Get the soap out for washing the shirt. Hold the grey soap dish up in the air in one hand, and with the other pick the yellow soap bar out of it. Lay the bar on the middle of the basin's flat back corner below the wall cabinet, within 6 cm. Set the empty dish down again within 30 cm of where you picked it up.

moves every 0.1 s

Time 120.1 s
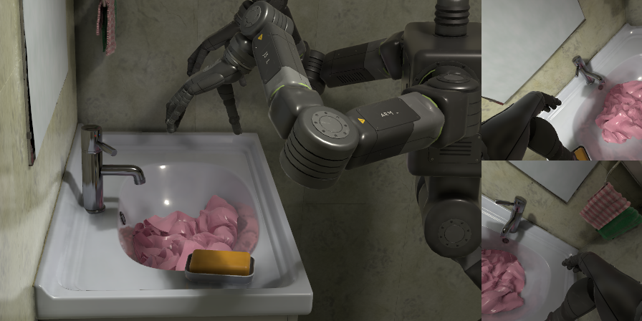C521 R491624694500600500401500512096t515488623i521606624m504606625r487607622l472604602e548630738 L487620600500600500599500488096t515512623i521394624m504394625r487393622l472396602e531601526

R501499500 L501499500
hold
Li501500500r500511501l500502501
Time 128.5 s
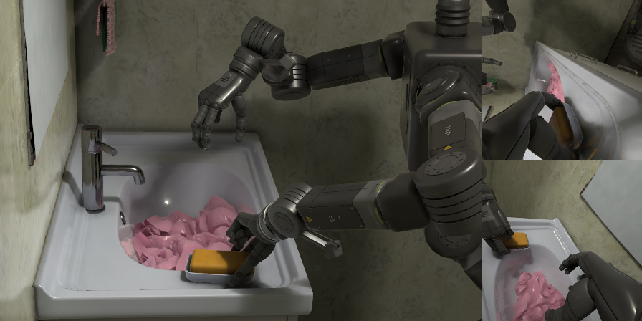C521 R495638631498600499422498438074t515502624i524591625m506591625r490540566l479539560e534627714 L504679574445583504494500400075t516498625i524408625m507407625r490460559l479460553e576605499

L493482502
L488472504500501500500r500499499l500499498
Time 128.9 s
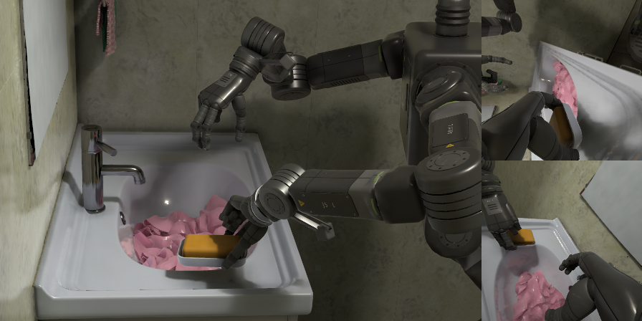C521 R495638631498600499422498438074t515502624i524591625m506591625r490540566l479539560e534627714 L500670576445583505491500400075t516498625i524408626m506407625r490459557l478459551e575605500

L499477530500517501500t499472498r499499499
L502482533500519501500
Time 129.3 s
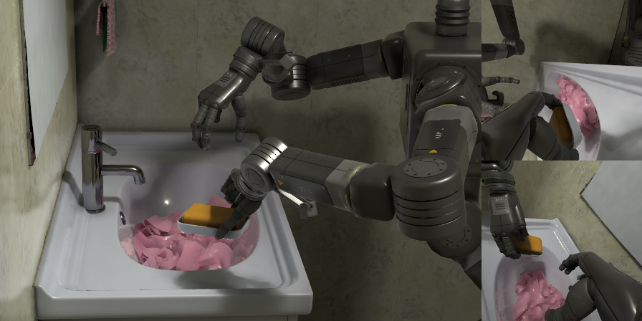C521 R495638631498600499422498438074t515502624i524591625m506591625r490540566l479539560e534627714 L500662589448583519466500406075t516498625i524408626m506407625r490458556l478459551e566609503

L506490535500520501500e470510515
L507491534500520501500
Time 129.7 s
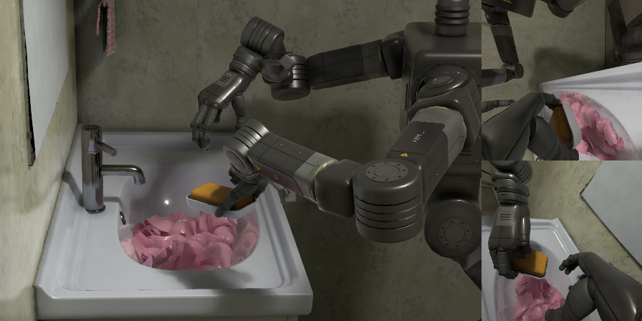C521 R495638631498600499422498438074t515502624i524591625m506591625r490540566l479539560e534627714 L502659603455583533441500419075t516498625i524408626m506407625r490458556l478459551e553614509

L507492532500518500500
L506493527500515500500
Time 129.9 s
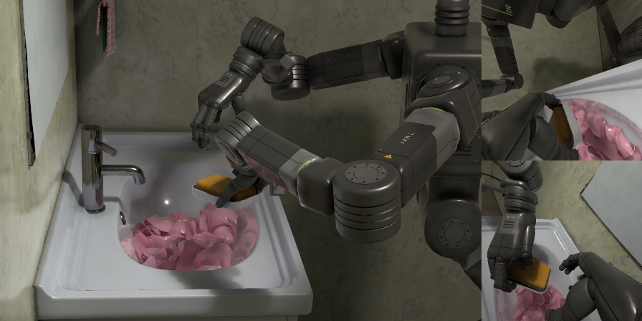C521 R494638631498600499422498438074t515502624i524591625m506591625r490540566l479539560e534627714 L503658610460583538431500428075t516498625i524408626m506407625r490458556l478459551e547616514

L504493520500512500500
L504495514500508500500
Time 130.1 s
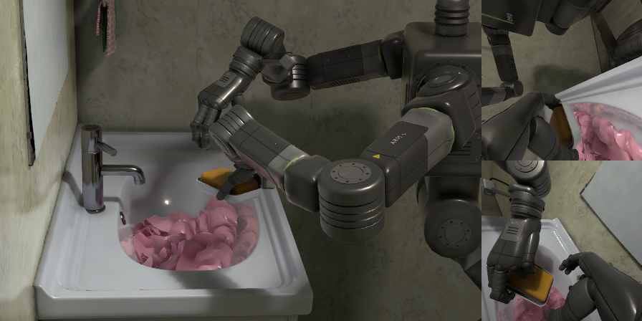C521 R494638631498600499422498438074t515502624i524591625m506591625r490540566l479539560e534627714 L504657615464583542425500434075t516498625i524408626m506407625r490458556l478459551e543617517

L502497507500504501500
L502498503
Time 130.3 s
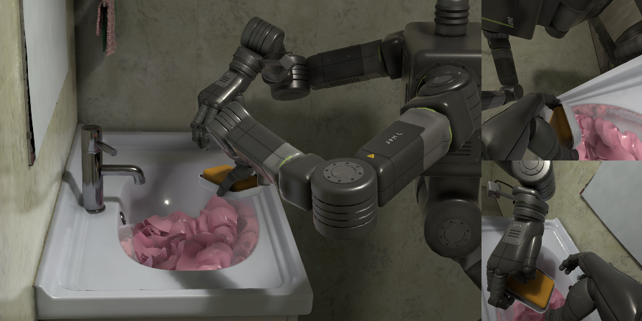C521 R495638631498600499422498438074t515502624i524591625m506591625r490540566l479539560e534627714 L504657617465583543422500437075t516498625i524408626m506407625r490458556l478459551e541618519

hold
hold
hold
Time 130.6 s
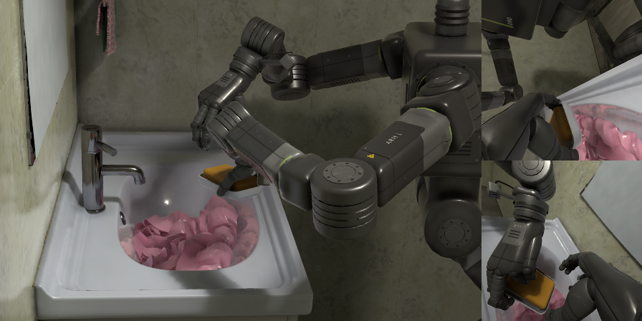C521 R495638631498600499422498438074t515502624i524591625m506591625r490540566l479539560e534627714 L505657617465583543422500437075t516498625i524408626m506407625r490458556l478459551e541618519

R502502499
R503506497499499500500
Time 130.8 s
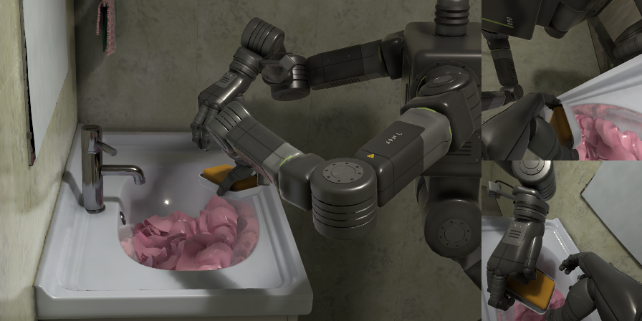C521 R495638630498600499422498438074t515502624i524591625m506591625r490540566l479539560e534627714 L504657617465583543422500437075t516498625i524408626m506407625r490458556l478459551e541618519

R505513494498499499500
R507517493497500499500
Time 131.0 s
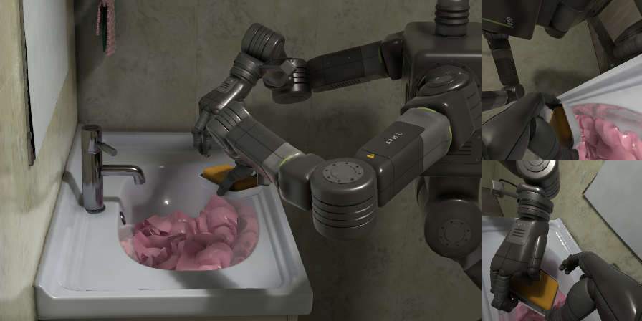C521 R496641629499600497422498437074t515502624i524591625m506591625r490540566l479539560e534629713 L504657617465583543422500437075t516498625i524408626m506407625r490458556l478459551e541618519

R507520493497500500500
R505519494
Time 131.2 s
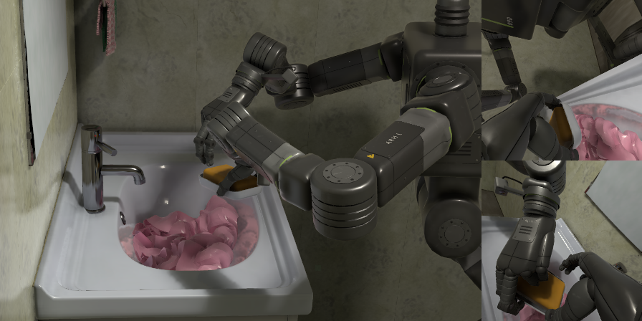C521 R497646627499600495422496437074t515502624i524591625m506591625r490540566l479539560e536632713 L504657617465583543422500437075t516498625i524408626m506407625r490458556l478459551e541618519

R504517497499500500500
R503514499t500503500i500497500m500497500
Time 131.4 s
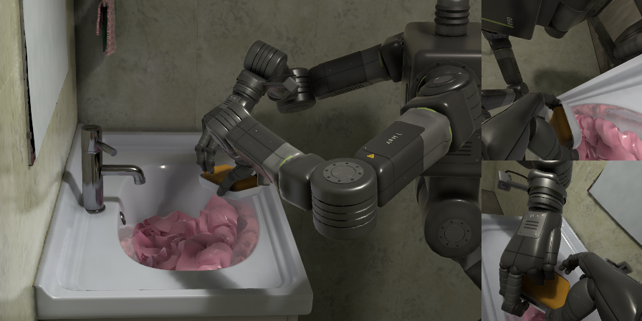C521 R497649626499600495422496437073t515503624i524591625m506591625r490540566l479539560e537635713 L505657617465583543422500437075t516498625i524408626m506407625r490458556l478459551e541618519

R502512500t500505500i500495500m500495500
R501509501t500505500i500495500m500495500
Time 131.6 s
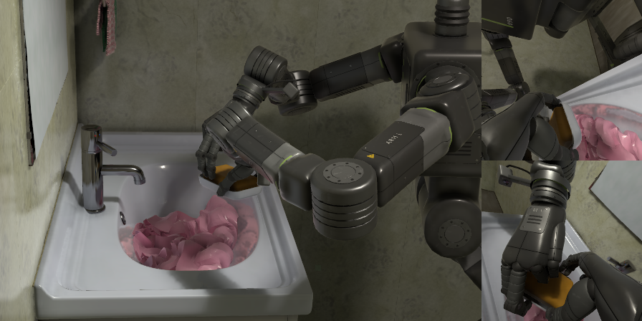C521 R497652626499600495422496437066t515506624i524587625m506588625r490540566l479539560e538636713 L504657617465583543422500437075t516498625i524408626m506407625r490458556l478459551e541618519

Rt500505500i500495500m500495500
R501501501t500505500i500499500m501500500
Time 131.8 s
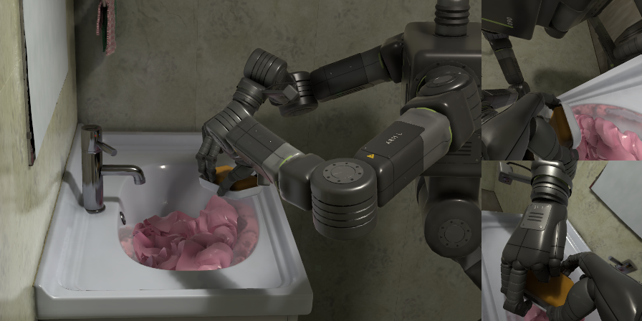C521 R497652626499600494422496437063t515508624i524586625m506586625r490540566l479539560e538637714 L505657617465583543422500437075t516498625i524408626m507406625r490458556l478459551e541618519

Rt499500500i500501500m500501500
Rt500512500i500494500m500494499r500500499l500501499
Rt501525497i499486499m500487498r500500497l500500497 L501498501
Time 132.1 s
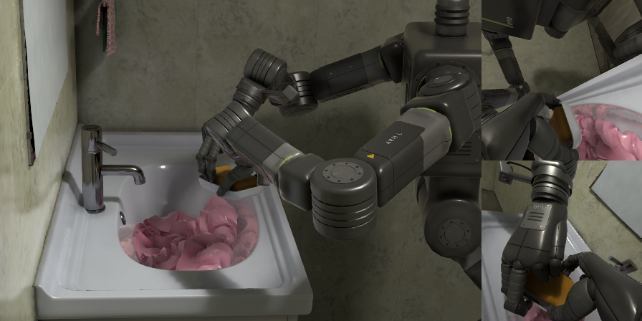C521 R497653626499600495422496437061t515510625i524586625m506586625r490540566l479539559e538637714 L504657617465583543422500437075t516498625i524408626m507406625r490458556l478459551e541618519

Rt503535493i499481498m500482496
Rr500500497l501500497
Rt503535492i498480498m499481496r500500497
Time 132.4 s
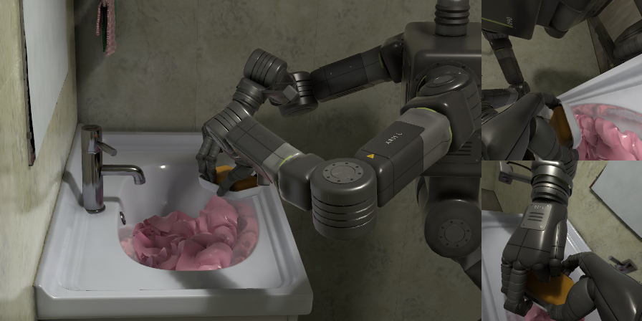C521 R497653626499600495422496437059t515511624i524585625m507585625r490540563l479539557e538637714 L504657617465583543422500437075t516498625i524408626m507407625r490458556l478459551e541618519

Rr500500497l501501497
Rr500500497
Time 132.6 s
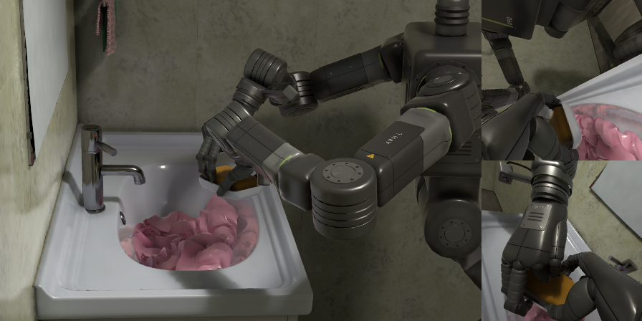C521 R497653626499600495422496437059t515511624i523585625m506585625r490540561l479539555e538637714 L504657617465583543422500437075t516498625i524408626m507406625r490458556l478459551e541618519

hold
R501498500r500501497l500500498
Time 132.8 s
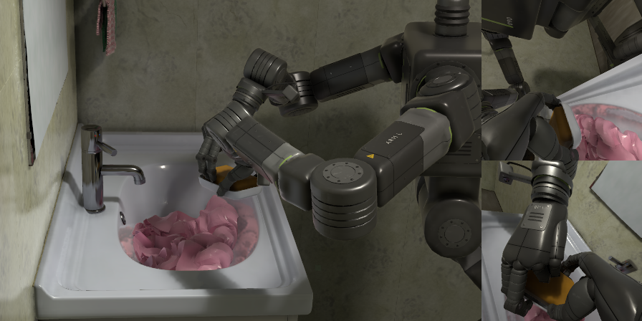C521 R497652626499600495422496437059t515511624i523584625m506585625r491540559l479540554e538637714 L504657617465583543422500437075t516498625i524408626m507407625r490458556l478459551e541618519

R502497500501500501500
R502494499503500503500
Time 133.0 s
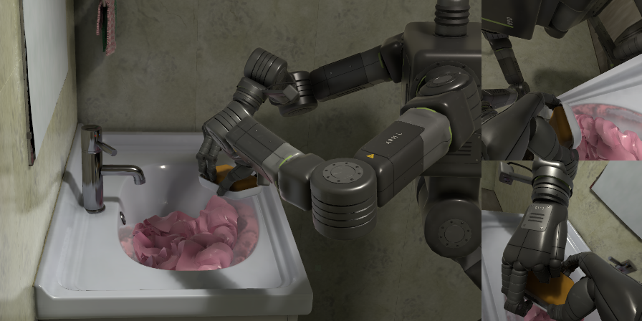C521 R497652626499600496422496437059t515511624i523584625m506584625r491540558l479540552e538637713 L504657617465583543422500437075t516498625i524408626m507407625r490458556l478459551e541618519

R503490498505500505500r499501499l500501499
R503487498506500506500
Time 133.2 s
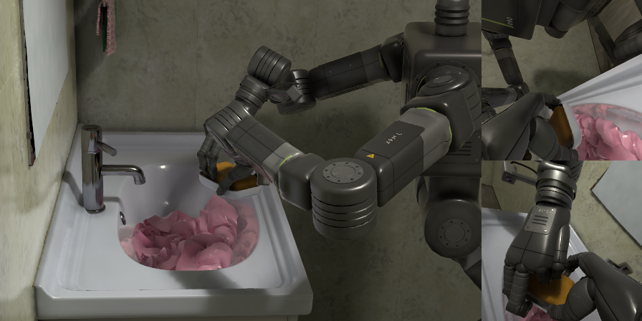C521 R498650626495600500422496437059t515510624i523584625m506584625r490541557l479540552e537635712 L504656617465583543422500437075t515498624i524408626m506406625r490458556l478459551e541618519

R502486499507500505500
R498488504505500504500r500501499l500501499
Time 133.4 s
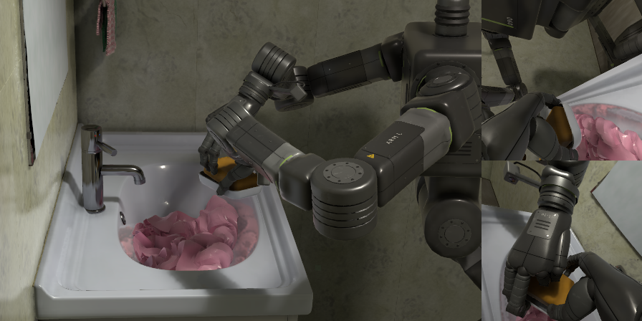C521 R498648626491600504423496437059t515510624i523584625m506584625r490541557l479541552e535633711 L504656617465583543422500437075t515498624i524408626m506406625r490458556l478459551e541618519

R493490511
R489491518500501500500 Lt502472498i500513500m499516498r500499500
